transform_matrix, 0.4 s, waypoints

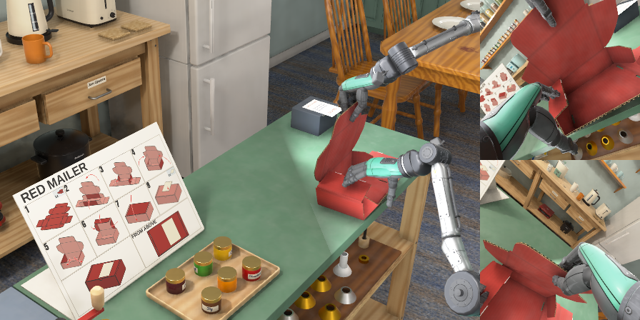R 595 -18 1045, 8 0 -100, 100 0 8, 0, tips 15 37 124, 22 49 125, 4 50 125, -12 53 121, -27 50 109. L 474 84 903, 26 0 -97, -97 -1 -26, 96, tips 15 12 123, 21 -102 126, 5 -106 125, -12 -107 122, -28 -104 102. Base. Camera 7 1441 1805, 47 -73 -50, -84 -55 1
right matrix: -0.001 0.997 0.076 0.595 1.000 0.001 0.001 -0.018 0.001 0.076 -0.997 1.045; gripper: 0.000; thumb: 0.015 0.037 0.124; index: 0.022 0.049 0.125; middle: 0.004 0.050 0.125; ring: -0.012 0.053 0.121; little: -0.027 0.050 0.109
left matrix: 0.007 -0.966 0.258 0.474 -1.000 -0.006 0.004 0.084 -0.003 -0.258 -0.966 0.903; gripper: 0.096; thumb: 0.015 0.012 0.123; index: 0.021 -0.102 0.126; middle: 0.005 -0.106 0.125; ring: -0.012 -0.107 0.122; little: -0.028 -0.104 0.102
base: 0.000 0.000 0.000

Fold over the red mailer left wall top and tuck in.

right matrix: -0.001 0.997 0.071 0.597 1.000 0.001 0.001 -0.018 0.001 0.071 -0.997 1.042; thumb: 0.017 0.056 0.116; index: 0.020 0.037 0.120; middle: 0.005 0.046 0.123; little: -0.027 0.049 0.108
left matrix: 0.007 -0.974 0.228 0.475 -1.000 -0.004 0.012 0.085 -0.011 -0.228 -0.974 0.896; thumb: 0.015 0.013 0.123; index: 0.021 -0.106 0.123; middle: 0.004 -0.107 0.125; ring: -0.012 -0.106 0.121; little: -0.028 -0.104 0.103
